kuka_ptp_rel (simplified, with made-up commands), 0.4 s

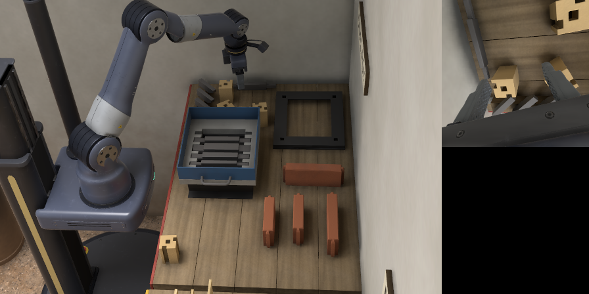R joints -48 43 69 6 62 34, 414 422 131, 0 13 -99, 20 -97 -13, 73. Torso joints 410. Base. Camera 642 -1259 1465, -13 71 -69, 99 11 -8

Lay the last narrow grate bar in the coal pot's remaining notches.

PTP_REL {A1 -4.43, A2 7.69, A3 -5.98, A4 0.04, A5 -2.83, A6 12.34}
